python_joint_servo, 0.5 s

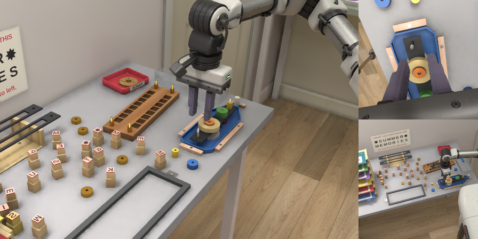R joints 34 109 -78 120 -68 91 -13, 585 196 82, 0 0 -100, 98 20 0, 27. Torso joints 486. Camera 60 888 602, 55 -65 -53, -74 -67 5
arm.servo_j([0.598, 1.896, -1.360, 2.096, -1.186, 1.581, -0.234])
arm.gripper.move(0.027)
torso.move(0.486)

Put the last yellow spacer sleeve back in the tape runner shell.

arm.servo_j([0.359, 1.896, -1.473, 1.980, -1.238, 1.521, -0.131])
